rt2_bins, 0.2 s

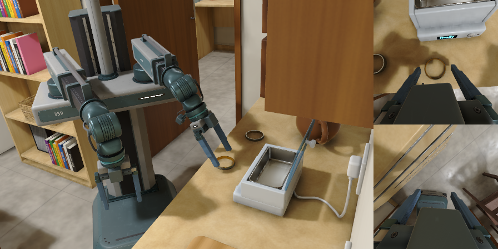R 636 -20 5, 0 0 -100, 0 -100 0, 80. L 568 299 35, 34 35 -87, 71 -70 0, 80. Camera 1373 26 625, -85 18 -49, 25 96 -9

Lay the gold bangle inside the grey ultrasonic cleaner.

0 128 128 128 128 128 128 0 128 129 126 126 130 128 0
